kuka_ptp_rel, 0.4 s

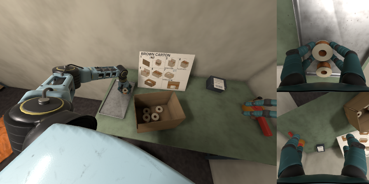R joints 124 79 -104 124 98 -89 -45, 427 -290 377, 27 7 -96, -2 100 6, 112, tips 18 -66 131, 19 67 131, -19 66 131, -19 -66 131. L joints 54 56 -81 77 75 -65 -48, 479 372 23, 0 0 -100, -34 94 0, 35, tips 19 24 132, 19 -27 131, -19 -26 131, -19 26 131. Torso joints 850. Base. Head 29 54. Camera 117 36 679, 50 29 -82, 49 -87 0

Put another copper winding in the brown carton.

L: PTP_REL {A1 1.09, A2 1.73, A3 0.51, A4 2.78, A5 0.22, A6 -1.82, A7 0.80}
L: GRIP(28.3)
L: SET_thumb({thumb_x 0.0, thumb_y -4.5, thumb_z -2.2})
L: SET_index({index_x 0.0, index_y 6.9, index_z -2.2})
L: SET_middle({middle_x 0.0, middle_y 7.7, middle_z -2.2})
L: SET_ring({ring_x 0.0, ring_y -7.3, ring_z -1.9})
